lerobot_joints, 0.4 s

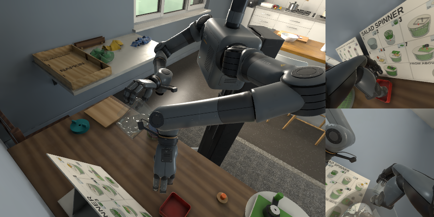R joints 47 25 -79 105 -48 -42 107, 463 227 274, 50 65 -57, 48 34 81, 39, tips 18 16 124, 26 71 124, 6 72 125, -14 64 121. L joints 88 115 -112 120 -122 76 -63, 369 496 169, 0 0 -100, -6 -100 0, 38, tips 16 -19 124, 26 -74 124, 6 -74 125, -13 -40 66. Torso joints 761. Base. Camera 436 794 747, -12 -75 -65, -99 8 10
{"right_j1.pos": 47.3, "right_j2.pos": 25.2, "right_j3.pos": -78.9, "right_j4.pos": 105.4, "right_j5.pos": -47.9, "right_j6.pos": -42.4, "right_j7.pos": 106.8, "right_grip.pos": 41, "right_thumb_x.pos": 18.3, "right_thumb_y.pos": 16.2, "right_thumb_z.pos": 123.7, "right_index_x.pos": 25.8, "right_index_y.pos": 71.4, "right_index_z.pos": 124.5, "right_middle_x.pos": 5.6, "right_middle_y.pos": 72.0, "right_middle_z.pos": 125.2, "right_ring_x.pos": -14.1, "right_ring_y.pos": 64.0, "right_ring_z.pos": 121.0, "left_j1.pos": 88.1, "left_j2.pos": 115.5, "left_j3.pos": -112.1, "left_j4.pos": 120.3, "left_j5.pos": -121.6, "left_j6.pos": 76.3, "left_j7.pos": -63.3, "left_grip.pos": 40, "left_thumb_x.pos": 16.5, "left_thumb_y.pos": -19.3, "left_thumb_z.pos": 123.6, "left_index_x.pos": 26.0, "left_index_y.pos": -73.9, "left_index_z.pos": 124.4, "left_middle_x.pos": 5.6, "left_middle_y.pos": -73.8, "left_middle_z.pos": 124.5, "left_ring_x.pos": -13.1, "left_ring_y.pos": -40.1, "left_ring_z.pos": 66.4, "t1.pos": 761.3, "forward.pos": 0.0, "left.pos": 0.0, "turn_left.pos": 0.0}

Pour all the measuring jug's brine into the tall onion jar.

{"right_j1.pos": 45.8, "right_j2.pos": 25.7, "right_j3.pos": -78.5, "right_j4.pos": 105.7, "right_j5.pos": -52.8, "right_j6.pos": -42.1, "right_j7.pos": 109.0, "right_grip.pos": 25, "right_thumb_x.pos": 21.5, "right_thumb_y.pos": 57.2, "right_thumb_z.pos": 110.7, "right_index_x.pos": 23.8, "right_index_y.pos": 47.9, "right_index_z.pos": 116.7, "right_middle_x.pos": 5.6, "right_middle_y.pos": 56.9, "right_middle_z.pos": 119.8, "right_ring_x.pos": -14.4, "right_ring_y.pos": 63.9, "right_ring_z.pos": 121.1, "left_j1.pos": 88.1, "left_j2.pos": 115.6, "left_j3.pos": -112.1, "left_j4.pos": 120.5, "left_j5.pos": -121.7, "left_j6.pos": 76.4, "left_j7.pos": -63.2, "left_grip.pos": 40, "left_thumb_x.pos": 16.6, "left_thumb_y.pos": -19.2, "left_thumb_z.pos": 123.7, "left_index_x.pos": 26.4, "left_index_y.pos": -73.2, "left_index_z.pos": 124.4, "left_middle_x.pos": 5.6, "left_middle_y.pos": -74.4, "left_middle_z.pos": 124.4, "left_ring_x.pos": -13.2, "left_ring_y.pos": -40.1, "left_ring_z.pos": 66.5, "t1.pos": 761.5, "forward.pos": 0.2, "left.pos": 0.0, "turn_left.pos": 0.0}
